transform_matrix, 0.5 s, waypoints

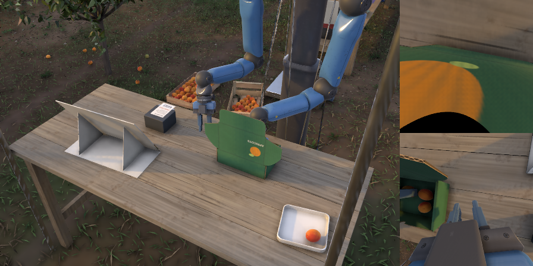R 402 -249 115, 34 20 -92, 33 -94 -9, 29. L 407 -1 34, 10 0 -99, 0 -100 0, 46. Base. Camera 1532 458 1120, -66 -43 -61, -52 85 -3
right matrix: 0.881 0.327 0.342 0.402 0.271 -0.941 0.202 -0.249 0.388 -0.085 -0.918 0.115; gripper: 0.029
left matrix: 0.995 0.001 0.100 0.407 0.001 -1.000 0.002 -0.001 0.100 -0.002 -0.995 0.034; gripper: 0.046
base: 0.000 0.000 0.000

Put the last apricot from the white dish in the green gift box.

left matrix: 0.995 0.001 0.102 0.407 0.001 -1.000 0.001 -0.001 0.102 -0.001 -0.995 0.048; gripper: 0.058
